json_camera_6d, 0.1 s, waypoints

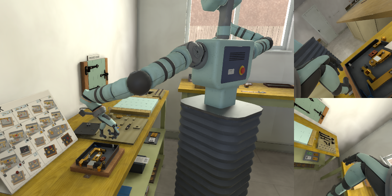R 495 -362 1587, -2 96 26, -60 -22 77, 81, tips 13 -10 103, 18 89 104, 3 90 105. L -169 184 917, -5 99 14, -98 -7 17, 12, tips 14 -22 90, 14 -57 91, 5 -37 62. Base. Camera 478, 2 -96 -27
{"right": {"position": [0.495, -0.362, 1.587], "rotation": [-0.797, 0.142, -0.587, -0.603, -0.221, 0.766], "gripper": 0.081, "thumb": [0.013, -0.010, 0.103], "index": [0.018, 0.089, 0.104], "middle": [0.003, 0.090, 0.105]}, "left": {"position": [-0.169, 0.184, 0.917], "rotation": [-0.174, 0.125, -0.977, -0.983, -0.072, 0.166], "gripper": 0.012, "thumb": [0.014, -0.022, 0.090], "index": [0.014, -0.057, 0.091], "middle": [0.005, -0.037, 0.062]}, "base": [0.000, 0.000, 0.000]}

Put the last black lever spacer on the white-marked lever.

{"right": {"position": [0.495, -0.362, 1.586], "rotation": [-0.797, 0.142, -0.587, -0.603, -0.224, 0.765], "gripper": 0.081, "thumb": [0.013, -0.010, 0.103], "index": [0.018, 0.089, 0.104], "middle": [0.003, 0.090, 0.105]}, "left": {"position": [-0.159, 0.171, 0.965], "rotation": [-0.178, 0.141, -0.974, -0.983, -0.070, 0.169], "gripper": 0.014, "thumb": [0.014, -0.021, 0.090], "index": [0.014, -0.058, 0.092], "middle": [0.005, -0.037, 0.063]}, "base": [0.000, 0.000, 0.000]}
